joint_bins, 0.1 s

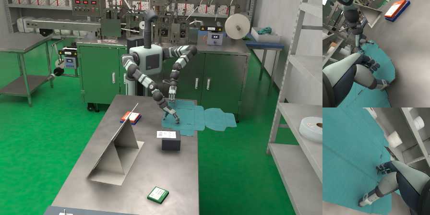R joints 97 29 53 49 24 -24 -78, 687 -250 811, 3 1 -100, 85 52 3, 81, tips 12 -14 102, 18 89 104, 3 96 104, -11 90 102. L joints 109 8 62 101 33 17 -44, 487 -89 845, 7 -7 -100, -71 70 -10, 40, tips 13 -8 105, 18 -61 105, 3 -61 105, -10 -62 102. Torso joints 649. Base. Camera 2076 -1484 1814, -70 57 -44, 62 78 3

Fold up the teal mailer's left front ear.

128 128 128 128 128 128 128 246 128 128 128 128 128 128 128 127 128 128 128 128 129 119 129 111 133 113 127 85 128 126 128 128 128 128 128 128 128 128 128 128 128 128 128 128
